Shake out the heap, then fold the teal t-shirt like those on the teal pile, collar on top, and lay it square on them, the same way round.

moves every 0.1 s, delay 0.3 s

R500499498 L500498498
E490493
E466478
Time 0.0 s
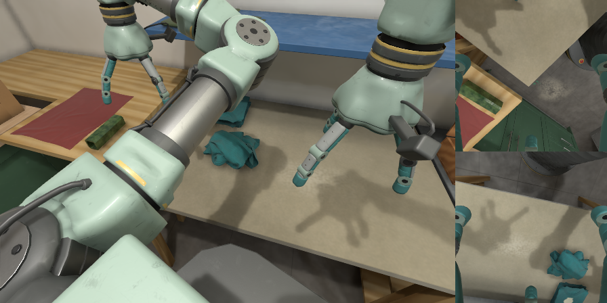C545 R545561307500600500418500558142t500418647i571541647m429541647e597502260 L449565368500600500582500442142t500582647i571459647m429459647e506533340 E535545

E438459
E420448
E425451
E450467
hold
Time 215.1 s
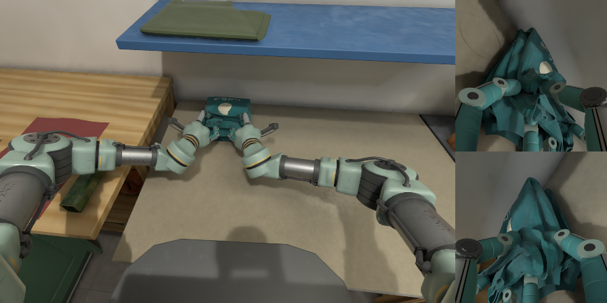C549 R513628396486527595499596472029t500477647i519511646m480511647e581593308 L483628398528528592502404528029t500523647i520489647m481489647e409580316 E503549

R500499488499500500500 L498499489
R500499487 L498498488
R500499486 L499498486499500500500
R500499486 L499498486
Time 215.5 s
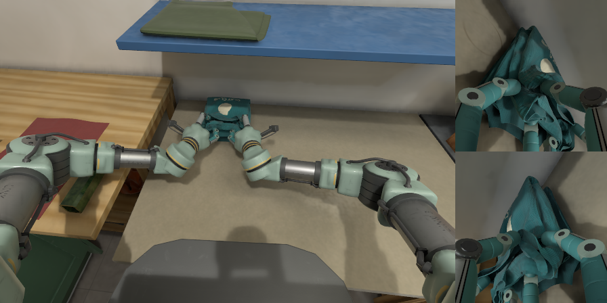C549 R513628393487527595499596472030t500477647i519511646m480511647e582593308 L482628395528528592502404528029t500523647i520489647m481489647e408581315 E503549

R500498486499500501500 L499499485
R500498486 L498499486499500500500
R501498485 L497498486
R501498485499500500500 L497497486498500500500
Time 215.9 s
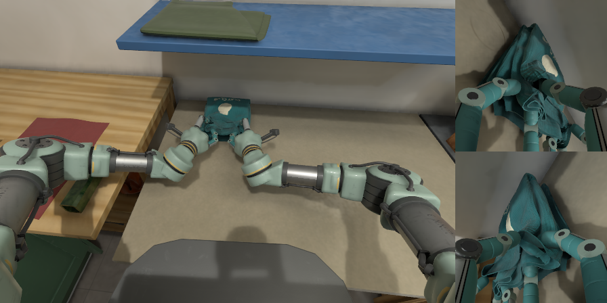C549 R513628388486529595498596471030t500477647i519511646m480511647e584595306 L482628390528528592502404529029t500523647i520489647m481489647e406581313 E503549

R501498485498500500500 L497497485
R501497486 L497497486498500500500
R502497486498500500500 L496497487
R502497486 L497497487499500500500
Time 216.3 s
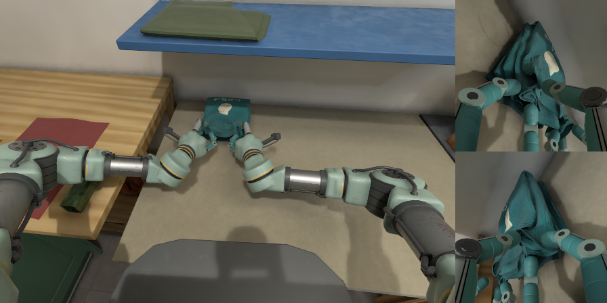C549 R513628383486530594498595469030t500477647i519511646m480511647e586596305 L481628386528530591502405531029t500523647i520489647m481489647e403581312 E503549

R502496486498500500500 L497497487499500500500
R502496486 L497496487498500500500
R502495487498500500500 L496495488
R502495487 L496494488498500500500
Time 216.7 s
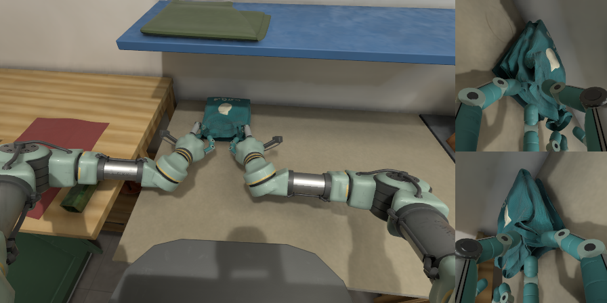C549 R513628379486532594498595467030t500477647i519511646m480511647e588597303 L479627381528532591502405532029t500523647i520489647m481489647e400581310 E503549

R503494488498500500500 L495494488498500500500
R503494487 L495494488
R503492488498500500500e504496501 L495493488498500501500
R503492487498501500500 L495492489e495492500
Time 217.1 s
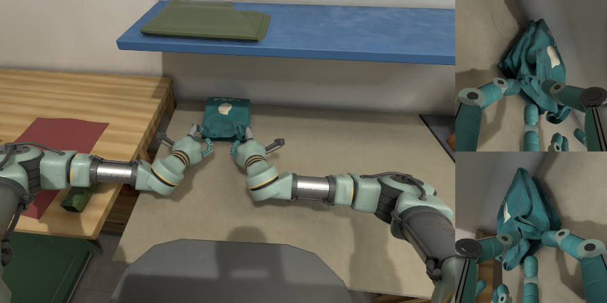C549 R514626374486535593498594465030t500477647i519511646m480511647e590597302 L477626377528534590502406535029t500523647i520489647m481489647e397580309 E503549

R503490488498501501500 L495491489498500500500
R503491488498500501500 L495491489498500500500
R504491489 L495490489498500500500
R504490489498500500500 L494489490498500500500
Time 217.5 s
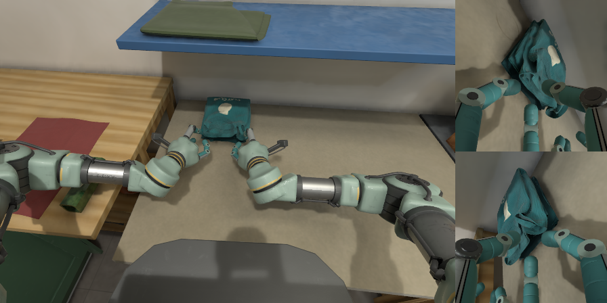C549 R515624370487536592498593463030t500477647i519511646m480511647e591596302 L476624374528536589503407537029t500523647i520489647m481489647e395578308 E503549

R504491490 L495490491498500500500
R503491491498500500500 L495491493
R503493493 L497493494
R502493494 L497494495499500500500
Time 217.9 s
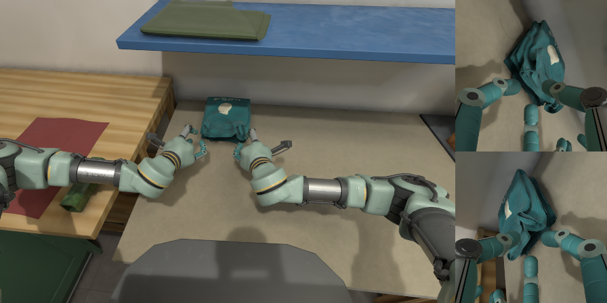C549 R516621367486539591497592461030t500477647i519511646m480511647e593596301 L473621370528539588503408539029t500523647i520489647m481489647e392575307 E503549

R502495496 L499495496
R501496497 L499496497
hold
L500498499
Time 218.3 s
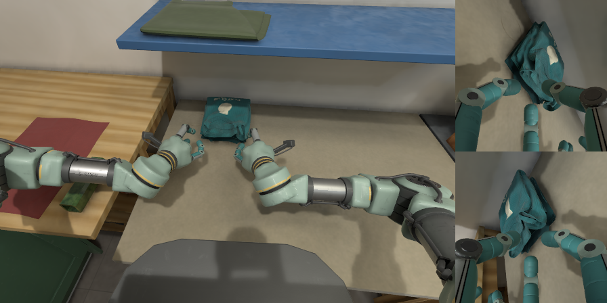C549 R517619365486540591497591460030t500477647i519511646m480511647e594596301 L472619369528540587503409541029t500523647i520489647m481489647e390573306 E503549

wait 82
R500498500499500500500t500505500i496498500m505497500
R500497502498501500500
R499495505497501500500t500505500i496498500
R498494508496501500500t500505500i496497500m505497500
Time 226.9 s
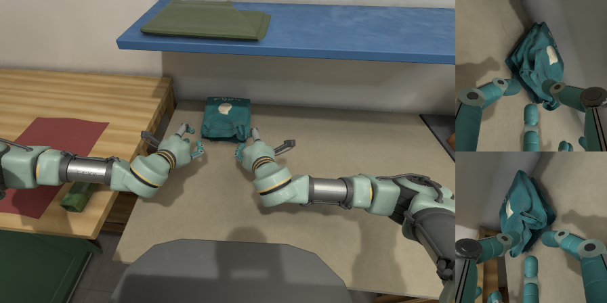C549 R517619365486540591497591459026t500479647i518511647m482510647e595595301 L472619369528540587503409541029t500523647i520489647m481489647e390573306 E503549

R497493511495501499500t500505500i496498500m505497500
R496492514494502499500t500505500i496497500m505497500
R496492515493502499500t500505500i496498500m505497500
R496493515492502500500t500504500i496497500
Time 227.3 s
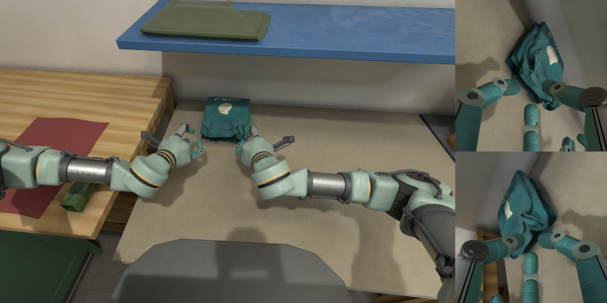C549 R517617367488544589497589455015t500485647i514508647m487507647e593593303 L472619369528540587503409541029t500523647i520489647m481489647e390573306 E503549

R497494515492502500500t500503499i496498498m504498498
R497495515492502500500t500508496i490494494m511494494
R498496515493502499500t500501500i499499500m501500500
R498497515493501500500t500499501m498501501
